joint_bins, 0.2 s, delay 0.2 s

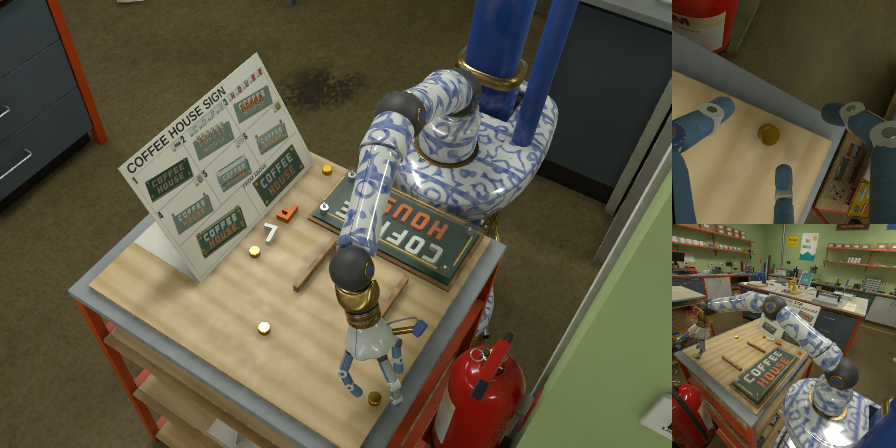R joints 2 56 25 53 3 55 7, 726 196 69, 23 43 -87, 97 -5 23, 82, tips 0 -56 147, 39 23 147, -39 23 147. Torso joints 484. Base. Camera 1220 398 1209, -53 -33 -79, -54 84 1

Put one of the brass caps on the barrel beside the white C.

128 128 128 127 128 128 128 96 128 134 128 128 128 128 128 128 128 128 128 128 128
